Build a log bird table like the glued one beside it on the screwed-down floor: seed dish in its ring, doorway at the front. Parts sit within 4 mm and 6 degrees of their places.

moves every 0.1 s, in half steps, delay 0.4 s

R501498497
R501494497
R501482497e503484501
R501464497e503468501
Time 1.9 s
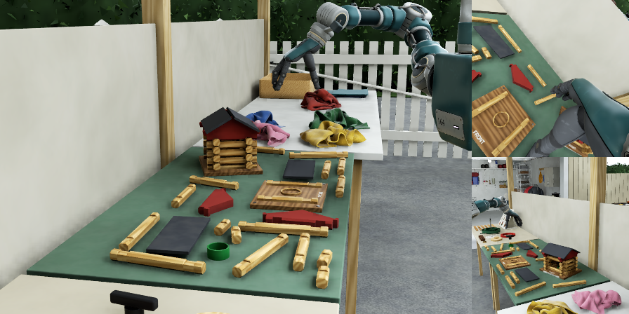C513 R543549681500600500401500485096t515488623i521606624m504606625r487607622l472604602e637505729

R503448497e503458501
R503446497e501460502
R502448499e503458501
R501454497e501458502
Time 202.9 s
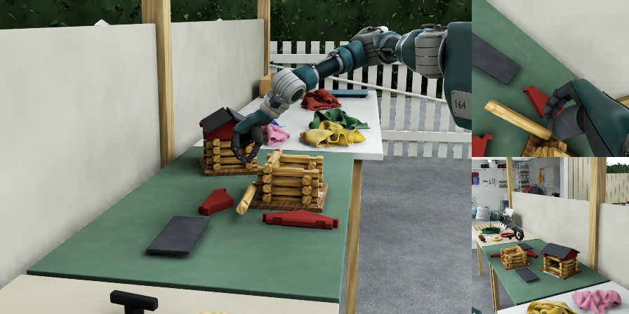C513 R511590638499600500402499519000t516545620i522554623m505554622r490543556l478542551e608520677

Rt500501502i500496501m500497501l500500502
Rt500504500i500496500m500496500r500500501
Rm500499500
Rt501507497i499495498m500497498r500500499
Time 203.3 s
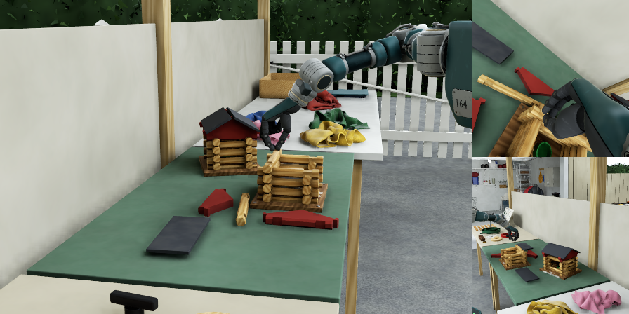C513 R525586648499600500402499519001t515538624i523555625m506555625r490540565l479539559e624519677

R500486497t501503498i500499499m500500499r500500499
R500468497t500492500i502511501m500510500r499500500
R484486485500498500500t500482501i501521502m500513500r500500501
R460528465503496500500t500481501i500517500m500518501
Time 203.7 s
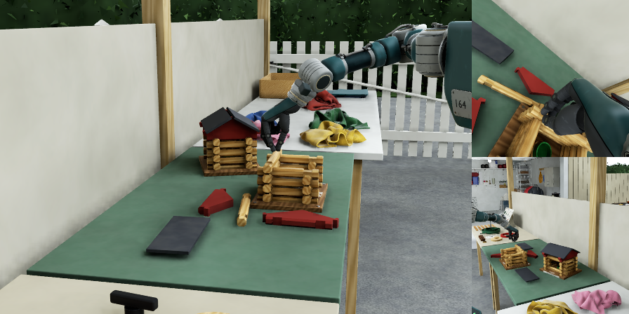C513 R525586648500600500402500519000t515541624i524551626m506552625r490540566l479539560e624519677

R440572452504492499500i499510499
R435596446506490498500i499504499
R441602449507490500500
R449600453507490500500
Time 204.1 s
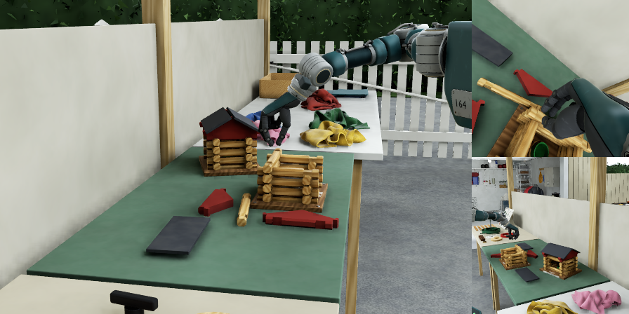C513 R523584646500600500402500519019t515530624i525566627m507562625r490540566l479539560e619519678

R464584467503492500500
R481566481
R495536494501500502500
R500514497501500502500
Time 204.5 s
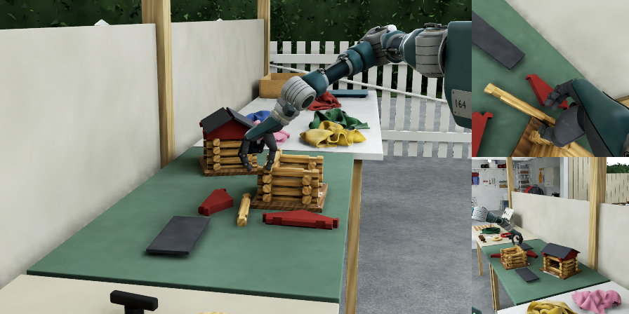C513 R510603637501600504401500512035t515522624i524572626m507572626r490540566l479539560e595521675

hold
hold
hold
hold
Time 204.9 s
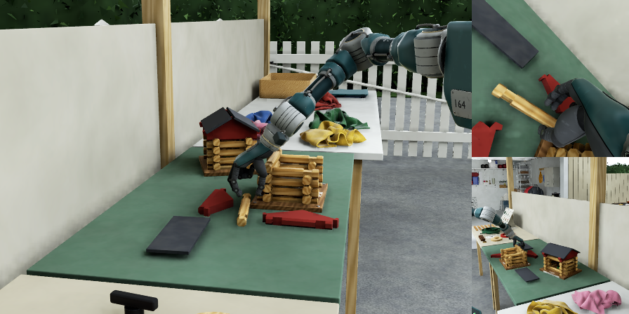C513 R505614633500600505400500510035t515521624i524572626m507572626r490540566l479539560e587523673

hold
R502496499
hold
R502498499
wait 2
R500510497
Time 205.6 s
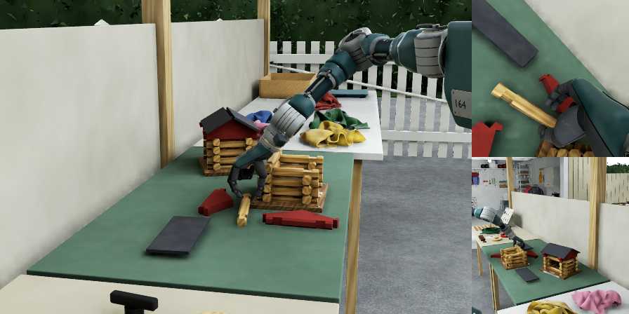C513 R505614633500600505400500510035t515521624i524572626m507572626r490540566l479539560e587523673

R499522498
R497530500
R498532501
R500530500
R504526499
R504514499
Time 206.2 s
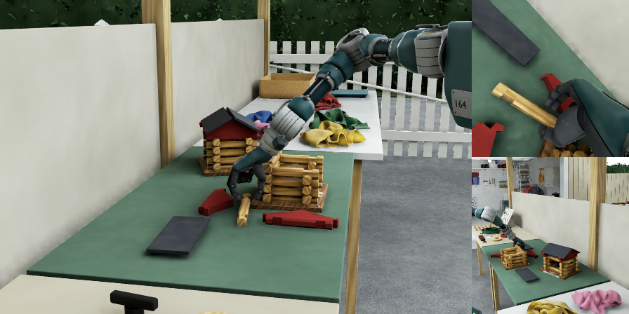C513 R505618633500600505400500510035t515521624i524572626m507572626r490540566l479539560e584523672

R503506498
hold
hold
Rt500503500i500496500
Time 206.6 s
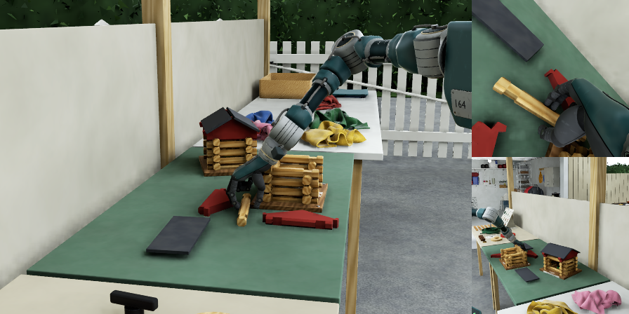C513 R504624633500600505400500510036t515521624i524572626m507573626r490540566l479539560e581525671

Rt500505500i500494500
Rt500505500i500499500
Rt500504500
Rt500504500
Rt500504500
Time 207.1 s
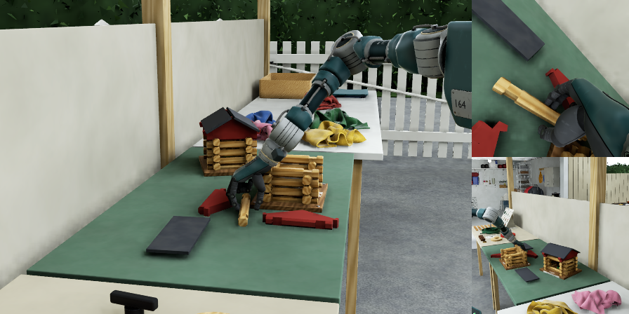C513 R504624633500600505400500510034t515523624i524571626m507573626r490540566l479539560e581525670

Rt500504500
Rt500503500
Rt500503500
Rt500503500
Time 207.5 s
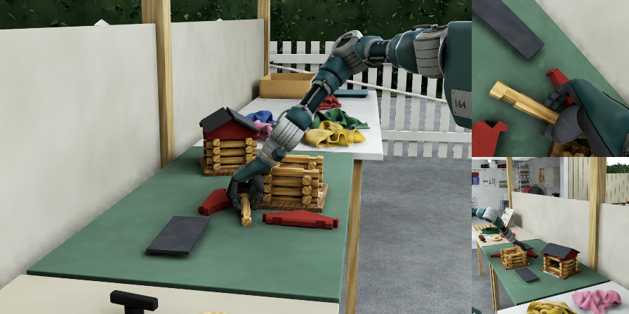C513 R504624633500600505400500510028t515529624i524570626m507572626r490540566l479539560e581525670

Rt499503500
Rt499503500
Rt500503499i500496499m500497499
Rt501510496i499493498m500493498r500500497l500501498
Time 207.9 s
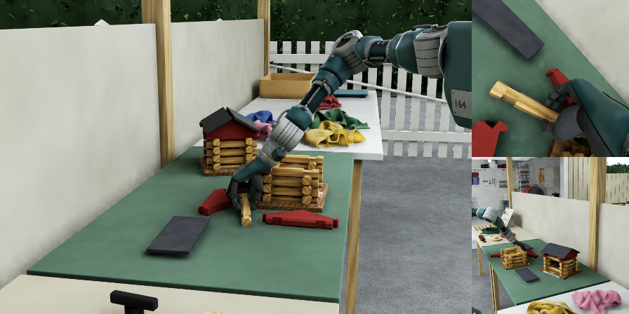C513 R504624633500600505400500510023t516533624i524571626m507572626r490540566l479539560e581525670

Rt502517494i499490498m499490497l501500497
Rt502518493i499491498r500500497l501500497
Ri499491498r500500497l501500498
Ri499490498r500500497l500500498
R502494499m500491497r500500497l500500498
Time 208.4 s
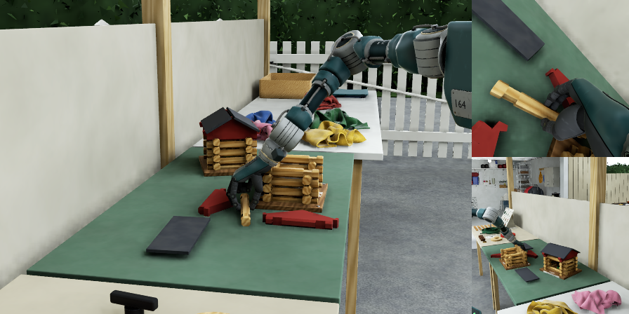C513 R504624633500600505400500510020t515535624i524569625m506570625r490540564l479539558e581525670

R503478498r500500497l500500498
R501462492498500501500
R496460464r500501498l500501498
R490468433497500500500
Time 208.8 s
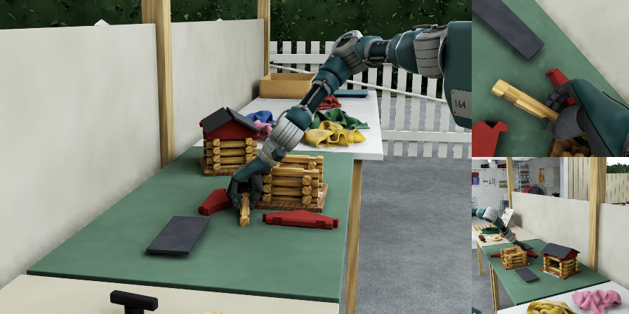C513 R504624633500600505400500510019t515536624i524569625m506570625r490540560l479539555e581525670

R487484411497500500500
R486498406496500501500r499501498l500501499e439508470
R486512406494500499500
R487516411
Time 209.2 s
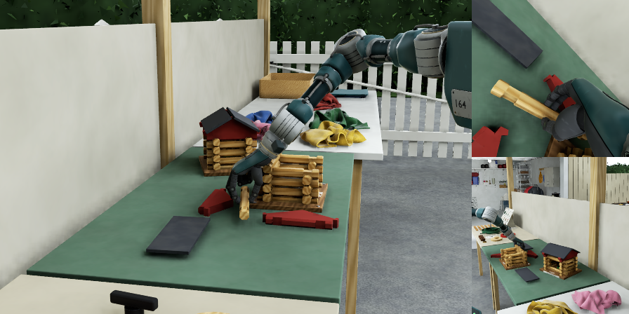C513 R504617627500600504400500510019t515535624i524569626m506570625r490541558l479540553e581524670

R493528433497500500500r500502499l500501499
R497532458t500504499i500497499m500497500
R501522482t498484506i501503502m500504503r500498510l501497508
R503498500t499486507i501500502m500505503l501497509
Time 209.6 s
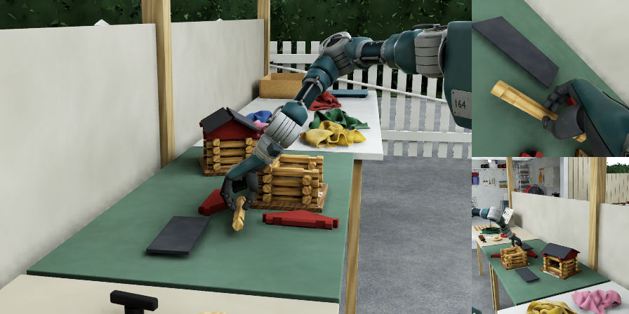C513 R500618608500600501400500510000t517549619i523561624m506563622r490542556l478541552e568526663

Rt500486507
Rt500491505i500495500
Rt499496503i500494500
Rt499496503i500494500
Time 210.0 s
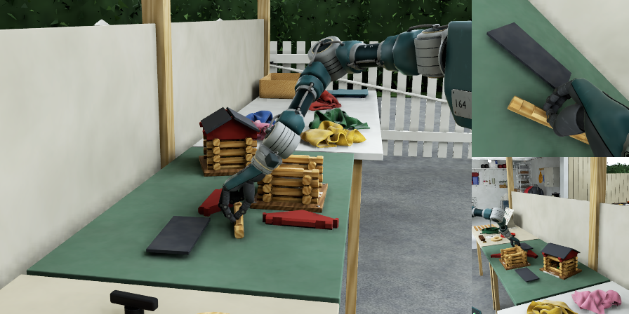C513 R499621603499600500400499510000t515548619i524562625m506565625r490540564l479539558e564528660

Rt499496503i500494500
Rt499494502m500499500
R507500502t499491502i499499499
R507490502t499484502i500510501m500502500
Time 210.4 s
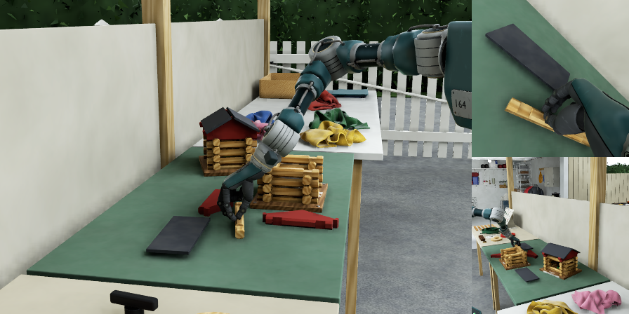C513 R499620603499600500400499510000t516547622i524557626m506566625r490540566l479539560e564528660

R511484515502496499500t499478502i501515500m500505500
R511484529500488500500t500483500i500515499
R514486539500484500500t500490500i499507499
R513488542500484500500i499503499
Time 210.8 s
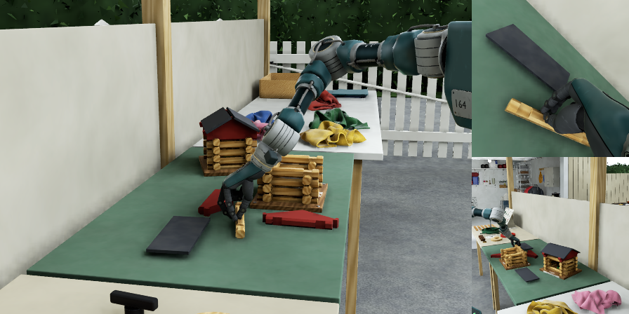C513 R499619603500600500400500510006t515540624i524557626m506566625r490540566l479539560e565528661

R510490530500490500500
hold
hold
hold
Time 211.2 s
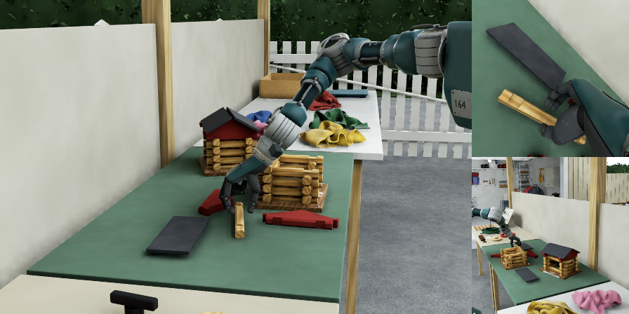C513 R501617610500600500400500500032t515523625i524571626m506571625r490540566l479539560e572526666

R500518500
R498536501
R500546503
R500540500
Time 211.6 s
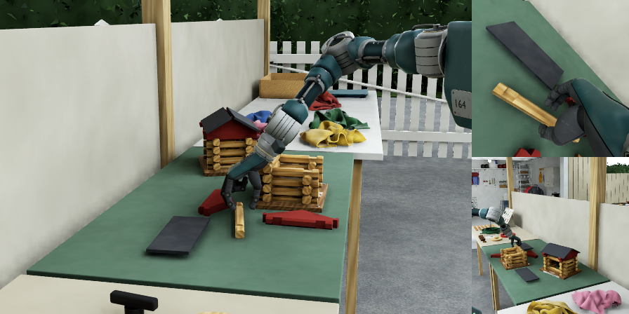C513 R501616612501600500400501499033t515523625i524571625m506571625r490540566l479539560e574525667

R504524499
R503508498
hold
hold
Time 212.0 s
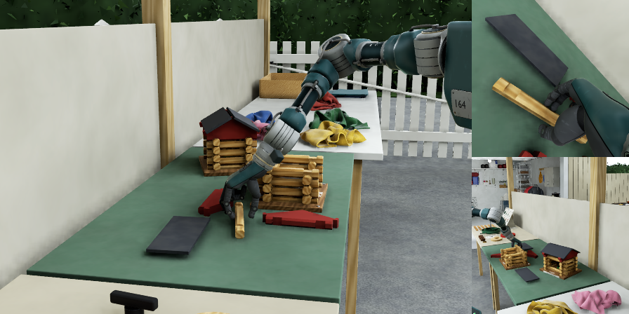C513 R501624612501600500400501499033t515523625i524571625m506571625r490540566l479539560e570527665

Rt500507500i500495500m500495500
hold
Rt500507500i500495500m500495500
Rt500505500i500495500m500495500
Rt500505500i500495500m500495500
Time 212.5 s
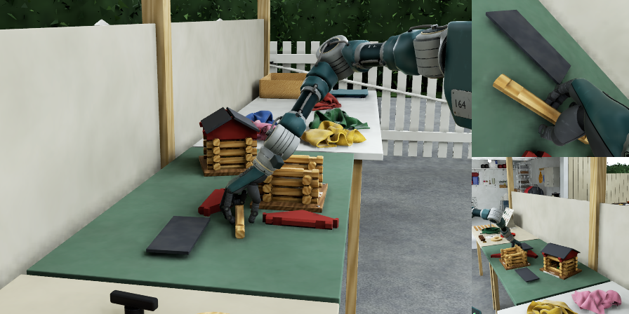C513 R501626612500600500400500499032t515523625i524571625m506571625r490540566l479539560e570528664

Rt500502499i500499500m500499500
Rt501510497i499497499m500497498r500500499l500500499
Rt502517494i499494498m500494497r500500497l501500497
Rt502521493i498491497m500490496
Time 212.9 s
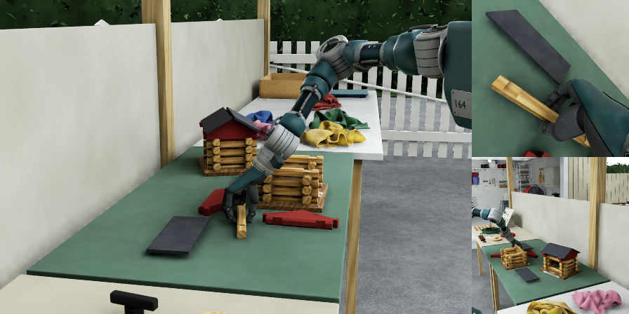C513 R501626612500600500400500499020t515530625i524565626m506565626r490540566l479539560e570528664

Ri499490497r500500497l501501497
Rr500500497l501500497
Ri499490497m499490496l500500498
R502488499r500500497l500500498
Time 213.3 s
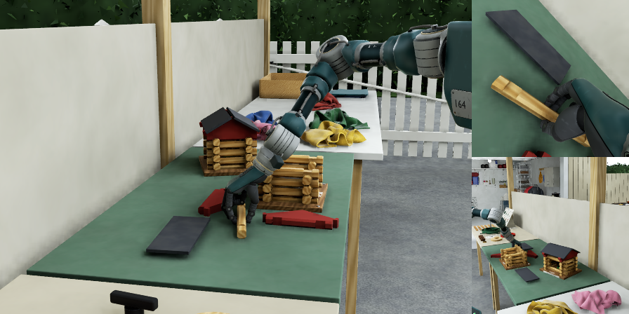C513 R501626612500600500400500499017t515532624i524564626m506564625r490540564l479539558e570528664

R502470499
R503440500r500501497l500501498
R507412502
R519392516
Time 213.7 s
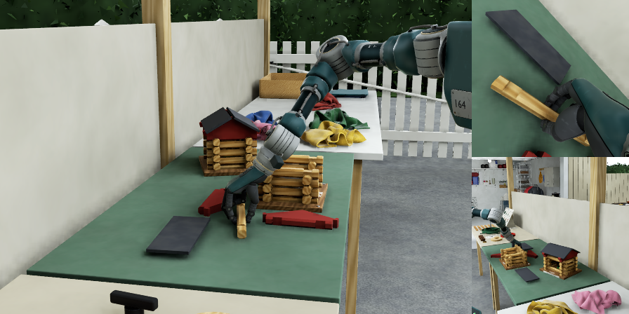C513 R501626612500600500400500499017t515532624i524564625m506564625r490540561l479539555e570528664

R534384532r500501499l500501498
R553394553500502500500
R571412570500506500500
R583438583500510500500r500501499l500501500
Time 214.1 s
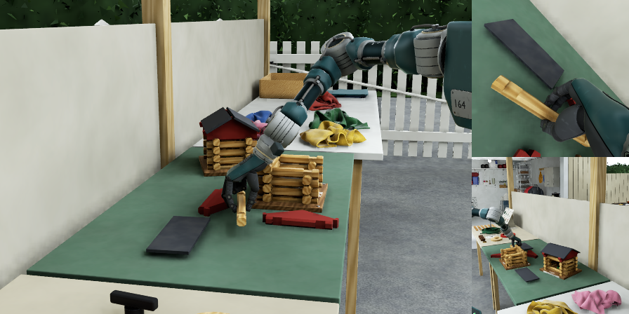C513 R501612613500600500400500499017t515532624i524564625m506564625r490541558l478540553e579524669

R589458591500512500500
R593476593500512500500
R594486595500514500500
R595492596502514499500e646516480
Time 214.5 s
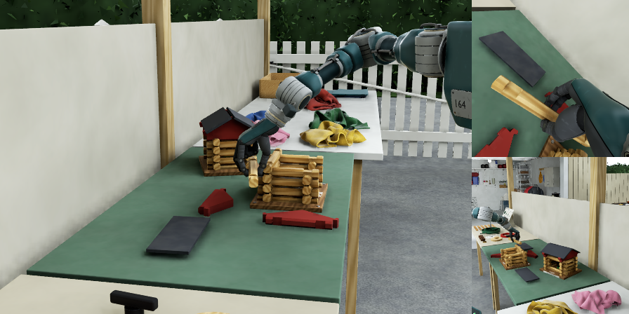C513 R513593625500600500400500501017t515532624i524564625m506564625r490541557l478541551e604520677

R595498596502514499500
R592508592500514500500
R587522588502512499500e590474464
R567534568502508499500
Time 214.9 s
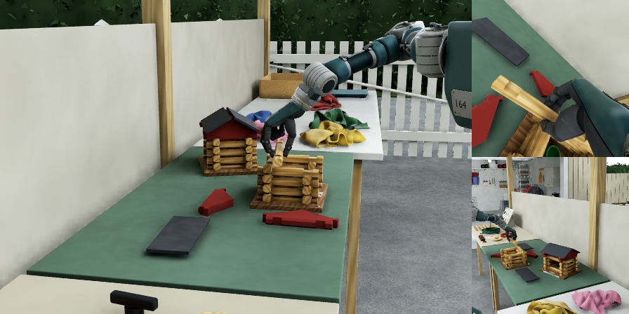C513 R532588645500600500401500511017t515532624i524564625m506564625r490542556l478542551e633518676

R538540539
R513534515
R501520502
hold
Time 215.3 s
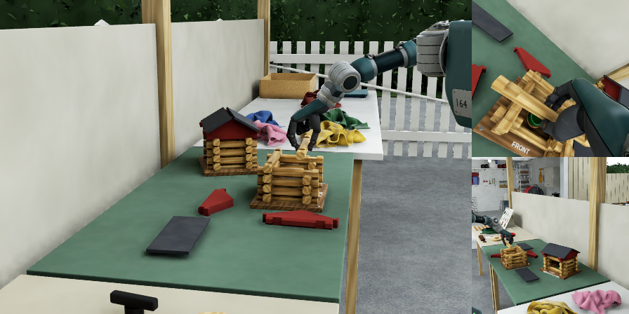C513 R550591663500600500402500519017t515532624i524564625m506564625r490542556l478542551e653516668

hold
hold
hold
hold
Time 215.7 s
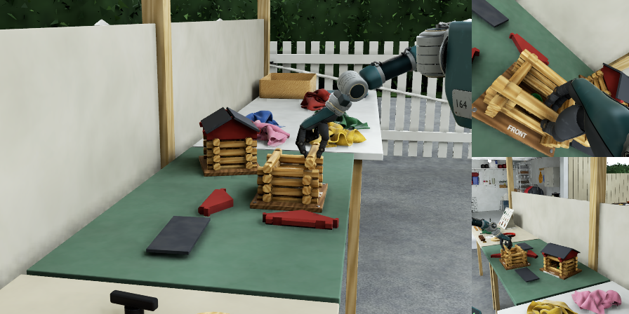C513 R553597667501600500402501520017t515532624i524564625m506564625r490542556l478542551e654517668

R495500496
hold
hold
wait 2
R498502494500500503500
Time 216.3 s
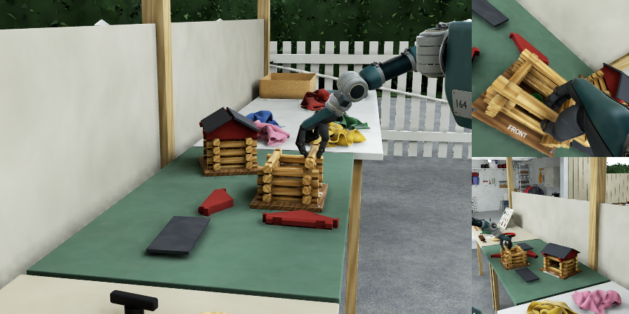C513 R553597667501600500402501520017t515532624i524564625m506564625r490542556l478542551e653517668

R494504492
R493508490500498503500
R494510492
R498510494
R499510496
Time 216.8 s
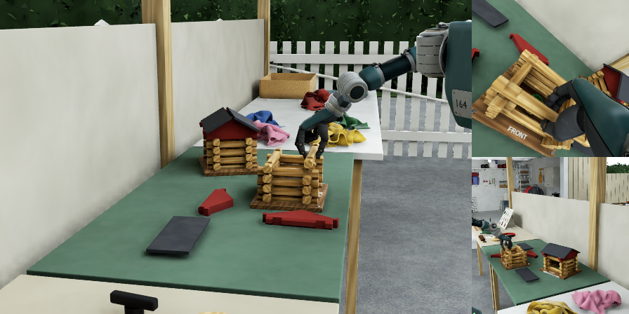C513 R552597666499600500402499520017t515532624i524564625m506564625r490542556l478542551e654518668

R499512496
R499512496
R499512498
R500510497
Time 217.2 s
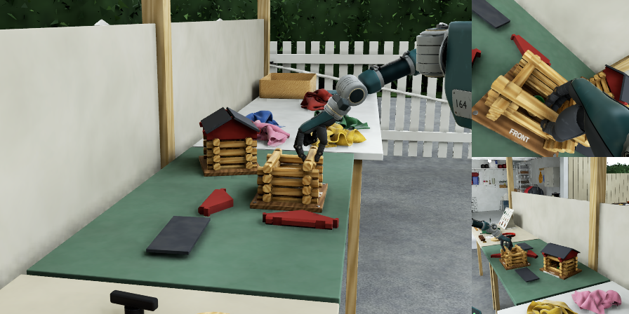C513 R551599666499600500402499519017t515532624i524564625m506564625r490542556l478542551e653520669

R500508497
R500504497
hold
hold
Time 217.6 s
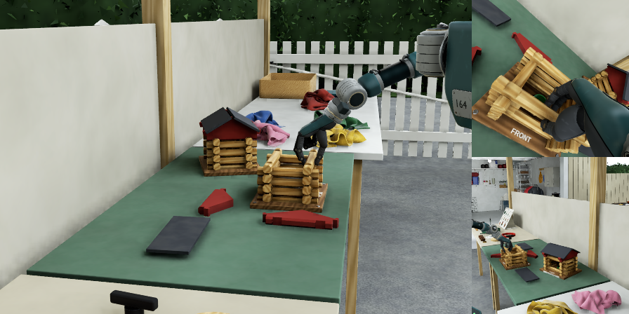C513 R551602666499600500402499519017t515532624i524564625m506564625r490542556l478542551e653521669

R500506497t501510497i499495498m500495498
R500508497t500501500i500500501m500499500
R500506497t500499500i500501500m500501500
R500502497t500499500i500501500m500502500
Rt500498500i500502500m500502500
Rt500498500i500503500m500503500
Rt500491500i500508500m500508500r500500503l501498502
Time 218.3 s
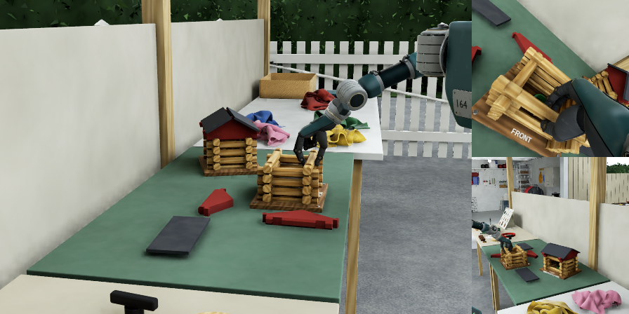C513 R551602666499600500402499519019t515531624i524565626m506565625r490542556l478542551e652521669

R499496498t500486500i500513500m500512500r500499504l500499503
R499484498t501483500i500516500m500516500r500497504l501498505
R499468498t501482500i500517500m500517500r500499505l500499504e505486496
R499448496t500482500i500517500m500517500r500500504l500500502
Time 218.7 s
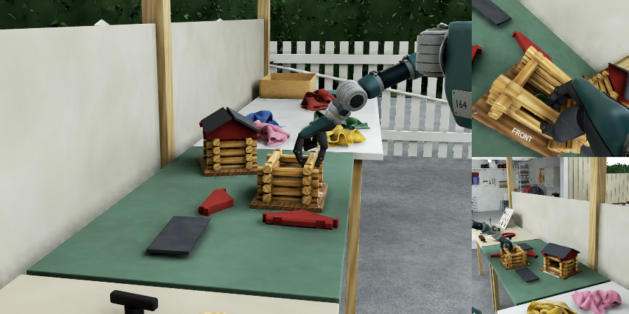C513 R551602665499600500402499519025t514528625i524568626m506568625r490542556l478542551e653521669

R498434497t500486500m500512500r500501503l500500502
R498436497r500500502
R498448497r500500502l500500502
R499472498
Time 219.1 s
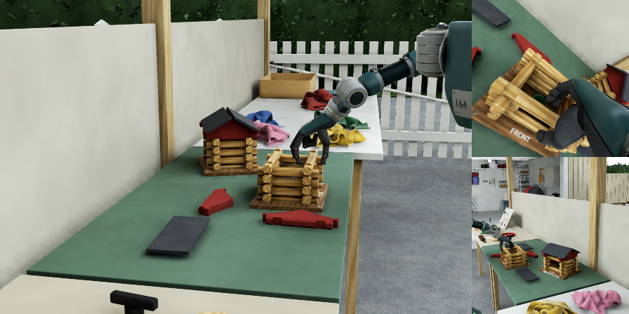C513 R551598666499600500402499519066t515507625i524588626m506588626r490540563l478540556e654518668

R499490498l501500501
Rl501499501
hold
hold
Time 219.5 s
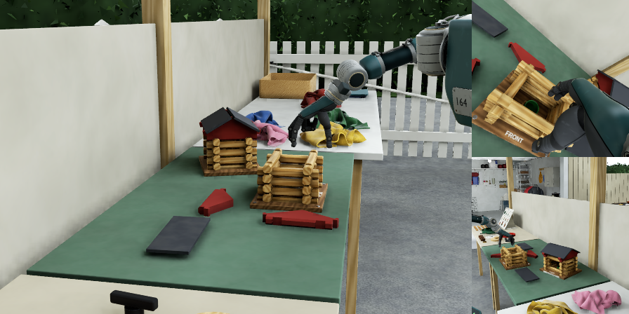C513 R551586665499600500402499519085t515496625i524597626m506597626r490540565l478540558e655511667

B500500493
B500500479
B501500462
B501500448
B501501437
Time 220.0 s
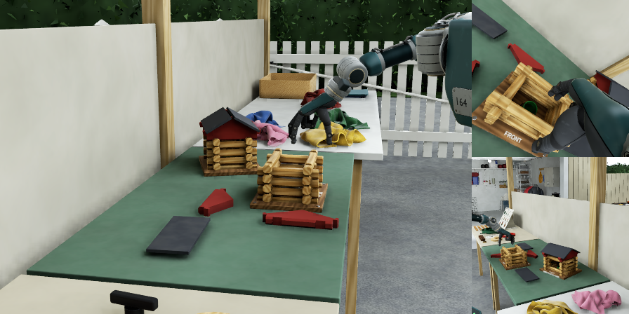C513 R552586666499600500402499519085t515496625i524597626m506597626r490541566l479539560e655511667

B501501429
B502501424
B502500422
B501500423
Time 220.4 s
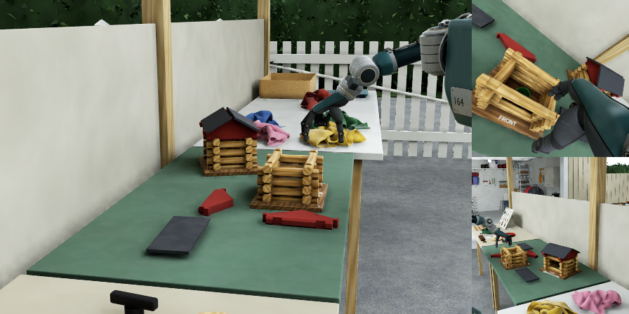C513 R566586677499600500405499532085t515496625i524597626m506597626r490541566l479539560e669511664

B501500428
B501500437
B501500448
B501500461
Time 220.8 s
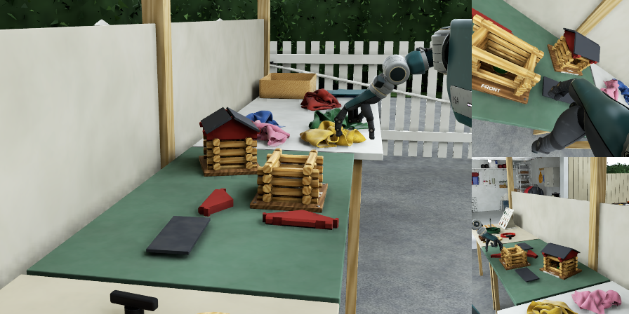C513 R594586690499600500414499552085t515496625i524597626m506597626r490541566l479539560e691511655

B501501476
hold
hold
hold
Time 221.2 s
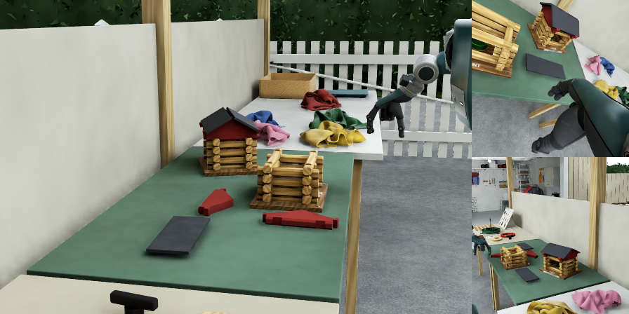C513 R615586696499600500424499565085t515496625i524597626m506597626r490541566l479539560e706511646

hold
hold
hold
E512500
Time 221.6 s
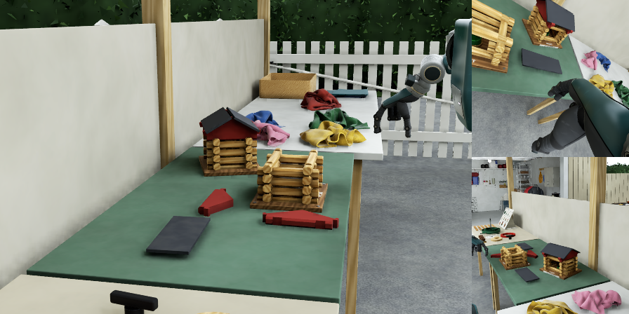C513 R616586696499600500425499566085t515496625i524597626m506597626r490541566l479539560e707511645

E538500
E570500
E592500
E593500
E571500
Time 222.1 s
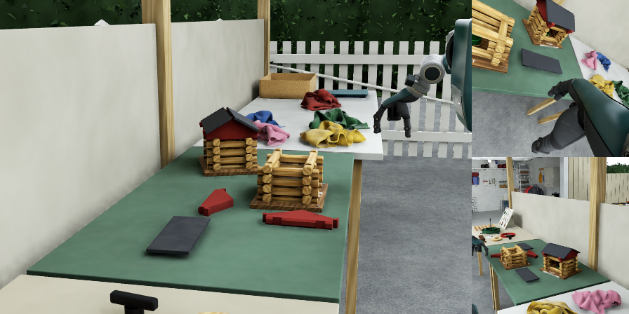C513 R616586696499600500425499566085t515496625i524597626m506597626r490541566l479539560e707511645

hold
hold
hold
hold
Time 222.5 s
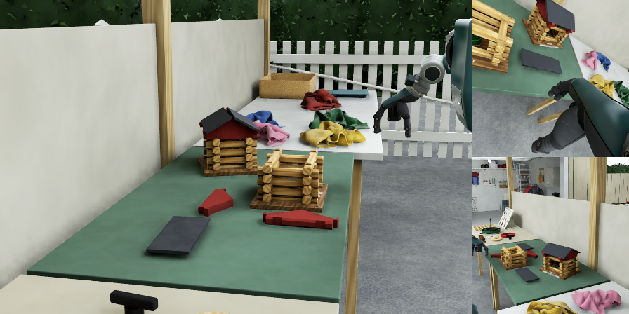C513 R616586696499600500425499566085t515496625i524597626m506597626r490541566l479539560e707511645

hold
hold
R497496497
R497480497
